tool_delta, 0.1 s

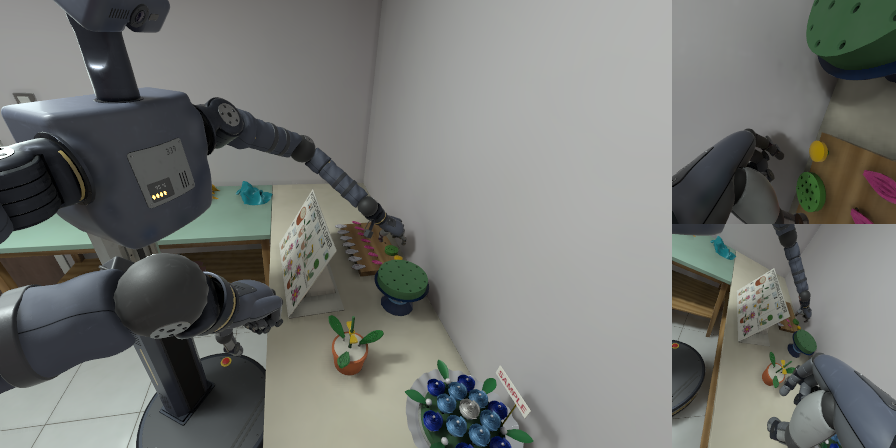R -119 398 297, 0 100 0, 38 0 92, 17, tips 15 24 124, 16 69 125, 6 43 74, -10 40 66, -21 39 60. L 262 697 990, 13 91 40, -97 3 24, 49, tips 15 -3 124, 15 -91 126, 6 -43 75, -10 -40 66, -21 -39 59. Base. Camera 802, 2 53 85, 100 -5 0

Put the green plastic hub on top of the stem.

R500500500500500500501t500500500i500500500m500501499r500500500l500500500 L497499518499501500501t500501501i500500500m500500500r500500501l501500500 B500500500
